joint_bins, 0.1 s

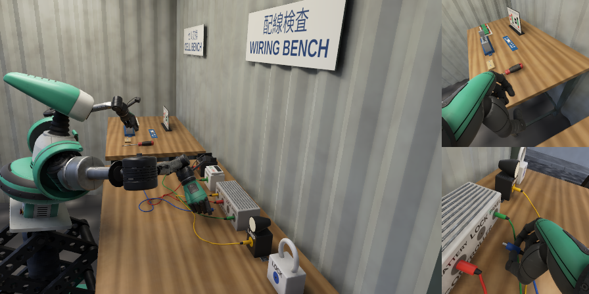R joints 129 60 -125 114 -117 101 -17, 522 -368 31, 39 -11 -91, -25 -97 1, 2, tips 21 34 106, 19 58 108, 6 45 63, -10 43 56, -22 42 51. L joints 150 85 -118 121 -119 92 -70, 512 406 172, 40 -15 -90, -34 -94 0, 15, tips 17 -26 107, 17 -68 108, 6 -44 74, -10 -40 66, -21 -39 59. Torso joints 175. Base. Camera -32 -1244 625, 54 79 -30, 84 -55 5

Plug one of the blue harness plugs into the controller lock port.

128 128 128 128 128 128 128 0 128 128 128 128 128 128 128 128 128 128 128 128 128 128 128 128 128 128 128 128 128 128 41 128 128 128 128 128 128 128 128 128 128 128 128 128 128 128 128 128 128 128
